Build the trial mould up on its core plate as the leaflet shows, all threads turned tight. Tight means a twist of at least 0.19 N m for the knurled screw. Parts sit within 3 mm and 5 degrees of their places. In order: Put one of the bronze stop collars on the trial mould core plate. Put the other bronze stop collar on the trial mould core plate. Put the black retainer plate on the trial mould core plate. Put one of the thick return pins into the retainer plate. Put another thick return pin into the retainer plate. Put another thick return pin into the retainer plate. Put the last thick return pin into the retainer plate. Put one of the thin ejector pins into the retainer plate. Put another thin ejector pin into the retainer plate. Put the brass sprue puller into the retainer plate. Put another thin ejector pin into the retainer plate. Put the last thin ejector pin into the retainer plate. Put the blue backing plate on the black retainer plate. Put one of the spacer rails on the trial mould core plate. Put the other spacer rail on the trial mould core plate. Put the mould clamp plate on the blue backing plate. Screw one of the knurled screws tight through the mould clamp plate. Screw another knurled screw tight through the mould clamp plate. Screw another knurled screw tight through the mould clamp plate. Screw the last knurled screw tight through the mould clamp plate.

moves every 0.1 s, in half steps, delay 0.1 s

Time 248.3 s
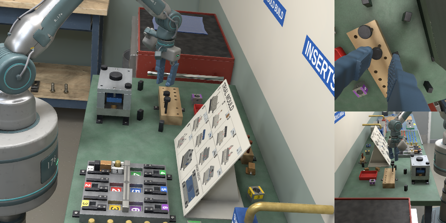C529 R516711683499600500417499556031e454591633

R507516496500486497500
R500506497
hold
R499498499500500500500
hold
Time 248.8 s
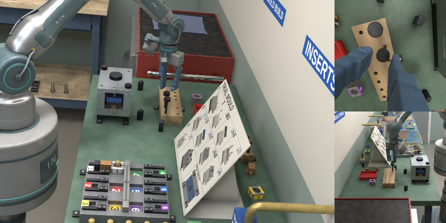C529 R519715682500600500411500546031e456594634

R496496499
R496498499
R496512499
R497526497
R499528496
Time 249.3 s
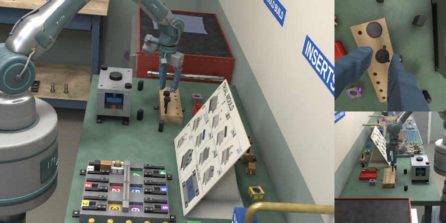C529 R518718682500600500411500546031e457596635

R501522496
R500512497
R499506499
hold
hold
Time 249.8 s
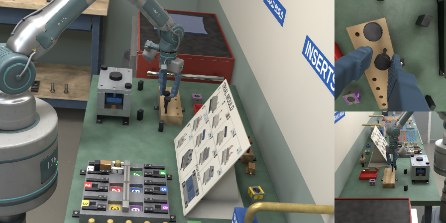C529 R519722682500600500411500546031e459597635

R497496497500500500469
hold
hold
hold
hold
R499496499
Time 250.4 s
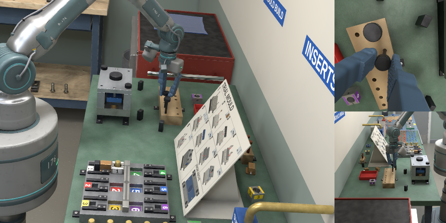C529 R519722682500600500411500546024e459597635

hold
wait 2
R499478499
R496458499501498499500
R493428501501490499500
R487410501500478500500
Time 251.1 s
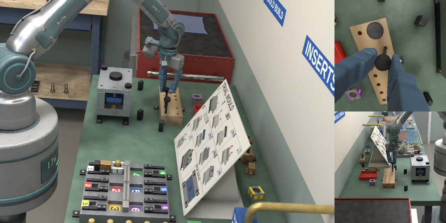C529 R519716682500600500411500545024e458595634

R476410507500454500500
R464426512500432500500
R460442516497420500500
R460454516497416500500
R460462516500414500500
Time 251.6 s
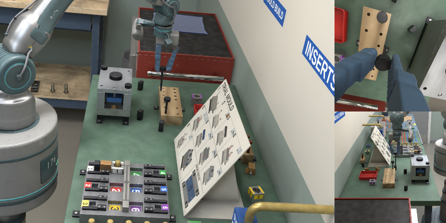C529 R510695686500600500401500483024e446585630

R459466512500414500500
R459466512500416500500
R459470515499416501500
R460472516499414501500
R459474518500414500500
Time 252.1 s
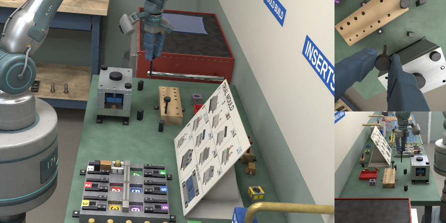C529 R501688690500600500437500422024e441581629

R459476515500414500500
R457478513500414500500
R459482515500416500500
R462486515500418500500
R466496511500430500500
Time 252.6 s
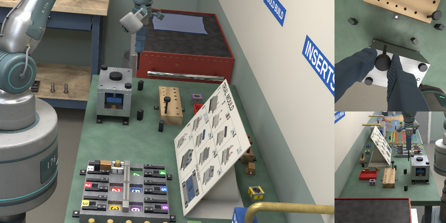C529 R491683695500600500512500401024e434577629

R472504508500444500500
R483508505500466500500
R491510503500484500500
hold
hold
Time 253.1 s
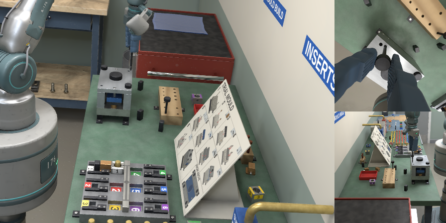C529 R486686697500600499547499412024e432577630

hold
hold
R491498506
R487498512
R490502513
R493506507
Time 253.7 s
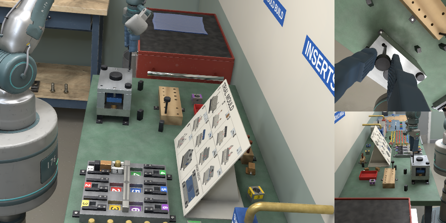C529 R485686699500600499547499412024e432577631

R496508501
R497508497
R497508497
R499506499
R499502499
